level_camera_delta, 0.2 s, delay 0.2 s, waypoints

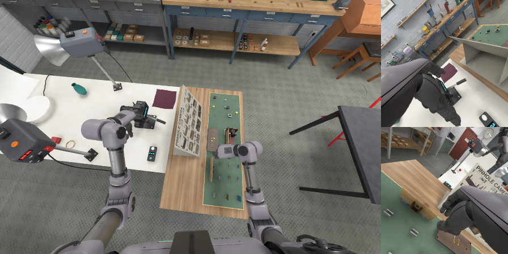R 184 795 113, -5 100 2, -100 -5 1, 20, tips 15 29 125, 22 64 126, 5 64 126, -11 40 66, -27 37 59. L -286 620 251, 0 100 0, -29 0 -96, 96, tips 15 12 123, 26 -105 124, 5 -106 125, -16 -106 122, -40 -102 103. Base. Head -3 69. Camera 939, 0 93 36, 100 0 0

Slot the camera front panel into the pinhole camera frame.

R460520436503499498501t500500500i500500500m500500500r500500500l500501499 L499500500499499500500 B500500500 E497500
